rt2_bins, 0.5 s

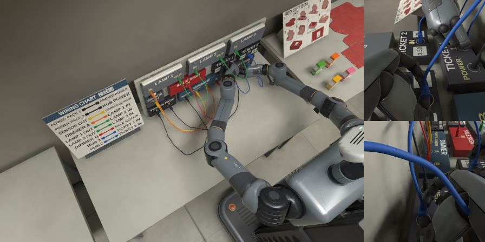R 739 -274 44, 82 5 -58, 10 97 23, 3, tips 18 35 107, 25 63 109, 6 45 64, -14 43 57. L 746 -142 152, 83 -8 -55, -5 97 -22, 4, tips 17 -32 108, 25 -60 109, 6 -45 63, -14 -43 57. Base. Camera 156 520 1279, 36 -23 -90, -54 -84 0

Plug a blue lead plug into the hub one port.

0 129 128 129 128 128 129 255 128 128 128 128 128 128 128 128 128 128 128 128 129 128 127 128 128 128 255 128 128 128 128 128 128 128 128 128 128 128 128 128 128 128
